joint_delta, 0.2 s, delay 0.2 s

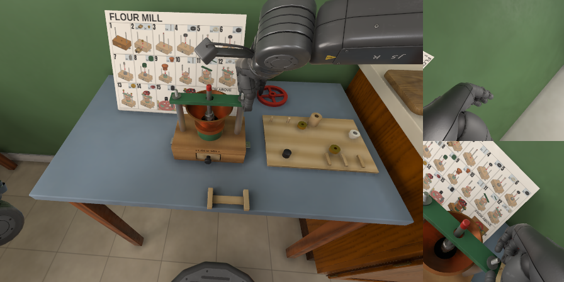R joints 124 28 -106 109 -106 70 -101, 505 -43 978, 1 -1 -100, 99 13 1, 19, tips 17 23 106, 17 71 108, 6 44 73, -10 40 64, -22 40 56. L joints -36 50 26 133 -103 -57 -41, 309 441 1122, 0 0 100, -97 -26 0, 96, tips 15 11 123, 21 -104 125, 4 -105 125, -12 -105 122, -28 -103 103. Torso joints 212. Base. Head 4 45. Camera 132 7 1291, 61 4 -79, 6 -100 -1

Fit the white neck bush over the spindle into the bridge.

R505504504498508503492501t500500500i500500500m500500500r500500502l501499502 Lt500500500i500500500m500499500l500500501 B500500500
